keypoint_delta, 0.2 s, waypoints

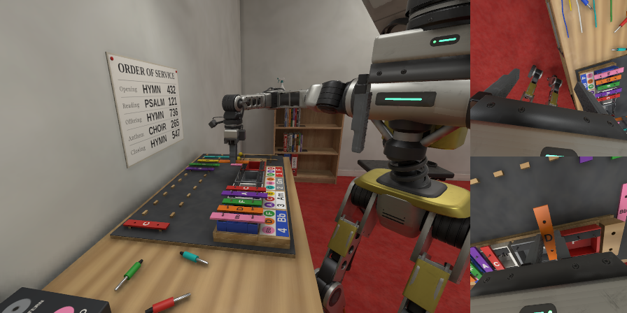R -12 243 770, -1 100 0, 17 0 98, 23. L 205 66 228, 0 100 0, -74 0 67, 110. Base. Camera 351, -1 29 96, 100 3 0

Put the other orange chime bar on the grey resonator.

R544494482504499523496499478 L500500500 B499500500
